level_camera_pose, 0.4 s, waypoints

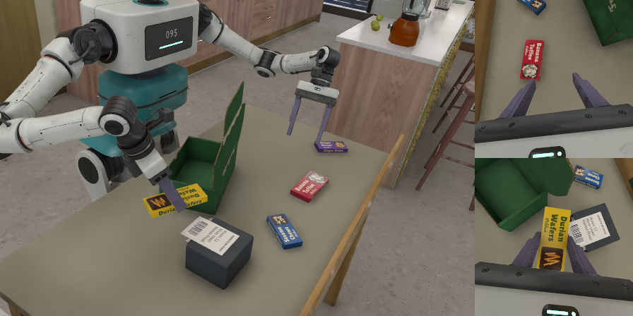R -87 594 736, 40 89 21, 51 -3 -86, 57. L 277 605 1114, -19 88 -44, -93 -2 38, 84. Base. Camera 1543, 6 54 84, 99 -10 0
R478648434540589521551497414057 L569651529481588456407498538084 B500500500

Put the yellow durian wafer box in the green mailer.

R478650465526590534582498443054 L578663505477590463418502558084
